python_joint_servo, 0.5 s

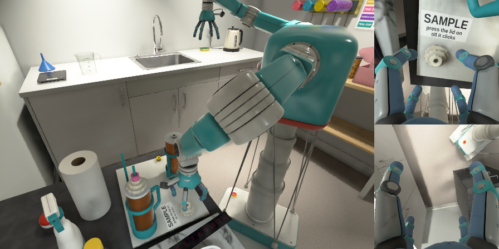R joints 93 45 -52 75 95 -115 -38, 511 -198 502, 0 0 -100, 0 100 0, 126, tips 0 -73 123, 72 0 123, 0 72 123, -72 0 123. L joints 18 95 -67 119 -114 44 59, 230 491 85, -1 1 -100, 95 32 0, 83, tips 0 48 123, 48 0 123, 0 -48 123, -48 0 123. Torso joints 488. Base. Camera 3 889 662, 43 -74 -53, -87 -50 0
right.servo_j([1.628, 0.788, -0.912, 1.315, 1.651, -2.009, -0.655])
right.gripper.move(0.126)
right.move_thumb(0.000, -0.073, 0.123)
right.move_index(0.072, 0.000, 0.123)
right.move_middle(0.000, 0.072, 0.123)
right.move_ring(-0.072, 0.000, 0.123)
left.servo_j([0.314, 1.661, -1.172, 2.075, -1.997, 0.772, 1.037])
left.gripper.move(0.083)
left.move_thumb(0.000, 0.048, 0.123)
left.move_index(0.048, 0.000, 0.123)
left.move_middle(0.000, -0.048, 0.123)
left.move_ring(-0.048, 0.000, 0.123)
torso.move(0.488)
base.move(0.000, 0.000, 0.000)

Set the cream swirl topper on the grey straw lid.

right.servo_j([1.627, 0.788, -0.913, 1.316, 1.650, -2.008, -0.655])
left.servo_j([0.362, 1.646, -1.242, 2.049, -2.008, 0.747, 1.046])
left.gripper.move(0.073)
left.move_thumb(0.000, 0.044, 0.123)
left.move_index(0.044, 0.000, 0.123)
left.move_middle(0.000, -0.043, 0.123)
left.move_ring(-0.043, 0.000, 0.123)
